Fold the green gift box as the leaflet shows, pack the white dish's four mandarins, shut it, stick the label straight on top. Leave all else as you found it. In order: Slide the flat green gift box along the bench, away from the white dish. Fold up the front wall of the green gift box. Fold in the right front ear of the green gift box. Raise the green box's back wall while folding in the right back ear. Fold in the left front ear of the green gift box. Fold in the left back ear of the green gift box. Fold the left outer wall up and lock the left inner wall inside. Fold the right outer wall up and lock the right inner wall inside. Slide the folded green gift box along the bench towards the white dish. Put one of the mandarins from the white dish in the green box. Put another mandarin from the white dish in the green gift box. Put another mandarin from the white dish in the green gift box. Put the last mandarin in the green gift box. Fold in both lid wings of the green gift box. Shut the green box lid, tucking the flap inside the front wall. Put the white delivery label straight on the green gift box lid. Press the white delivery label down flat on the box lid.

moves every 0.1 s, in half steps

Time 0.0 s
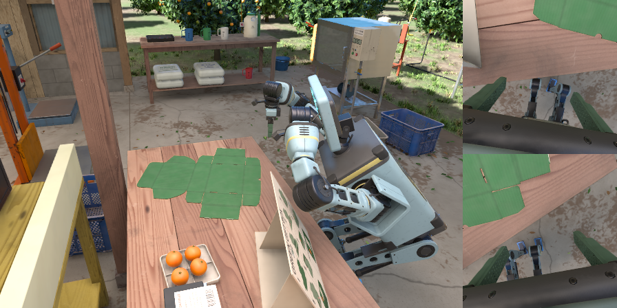C529 R546677621500600500509500600110e590657674 L559670526500600500511500599110e560653458

hold
R500496500 L500496500
R502490499e500492500 L502490499e504488499
R502480499e502482499 L503480501e508478497
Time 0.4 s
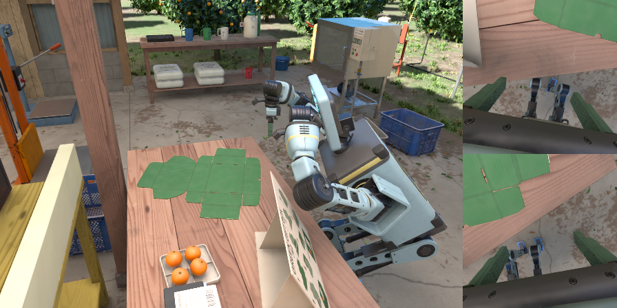C529 R546675621500600500509500600110e590657674 L559669526500600500511500599110e561652458

R503470501e506472498 L503472501e509470499
R503464501e508466497 L500466500e509464499
R500458500e507458496 L500458500e512458499
R500450500501500502500e506454494 L502450499e511454502
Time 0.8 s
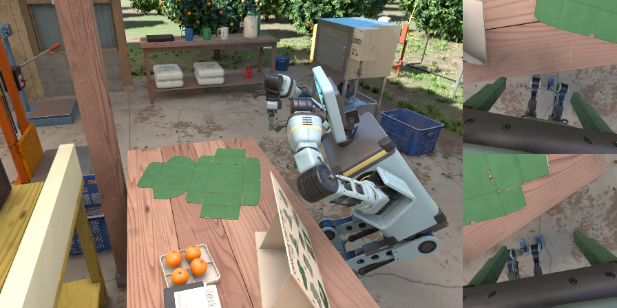C529 R546667621500600500509500600110e591649673 L560660526500600500511500599110e563643458

R500446500e507452493 L502446499499500503500e509452503
R500450500e508452494 L500450500e511452502
R500458500e507458496 L500458500500500500500e510456501
R500460500e507460496 L498460501e509458499
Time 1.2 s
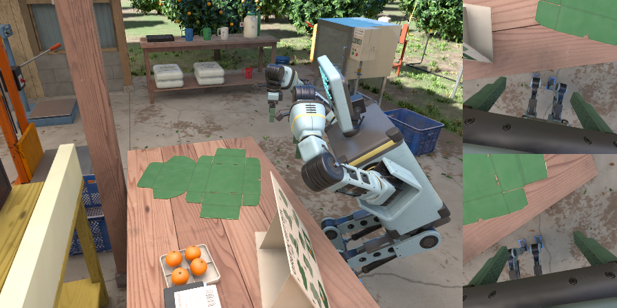C529 R547656621500600500509500600110e592639672 L560649526499600500511500599110e565633458

R500460500e507458496 L498458501e510458501
R500462500e505462497 L500460500e507460500
R500460500e505460497 L500460500e509460499
R500460500e505460497 L500460500e509458499
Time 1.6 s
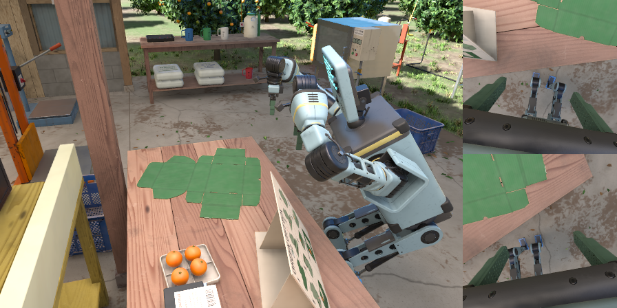C529 R547647621500600500509500600110e594630671 L560640526499600500511500599110e567624458

R500458500e505458497 L500460500e509458499
R498456501e506456494 L500458500e507456500
R498456501e506456494 L500454500e508456502
R500458500e504458495 L498458501e508460502
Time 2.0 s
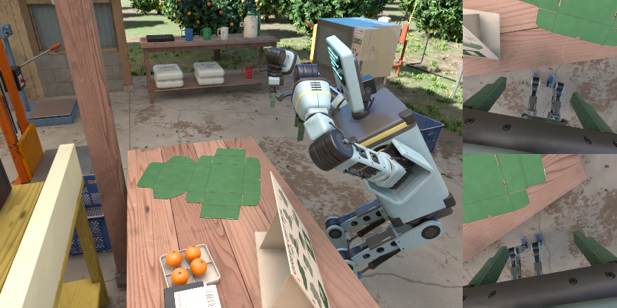C529 R546638621500600500509500600110e595620670 L560631526499600500510500599110e569615458

R500460500e504462495 L498462501e507462500
R500462500e503464498 L499464498e507462500
R500460500e502462496 L499460498e507460500
R500458500e504458495 L500456500e507458500
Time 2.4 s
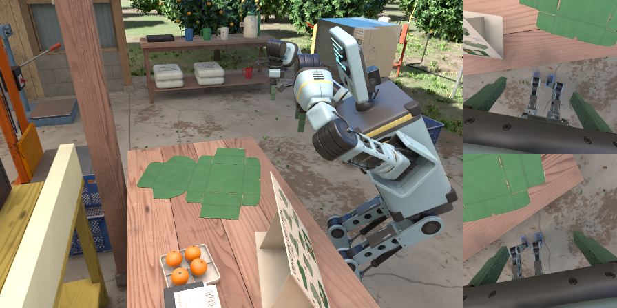C529 R546629621499600500509500600110e596611669 L559622526499600500511500599110e570606458

R500460500e502460496 L500460500e507460500
R500460500e504460495 L500460500e507460500
R500462500e502462496 L500462500e506462501
R500460500e502462496 L500460500e506460501
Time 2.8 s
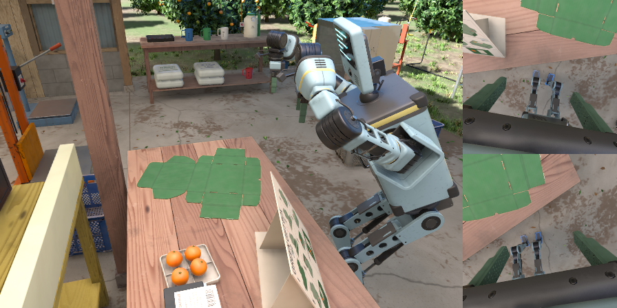C529 R546621621499600500509500600110e596603668 L560614526499600500511500599110e572598459

R500458500e504458495 L500458500e507458500
R500460500e504460495 L500460500e507460500
R500462500e502462496 L500462500e506462501
R498462501e502462496 L500462500e506460501
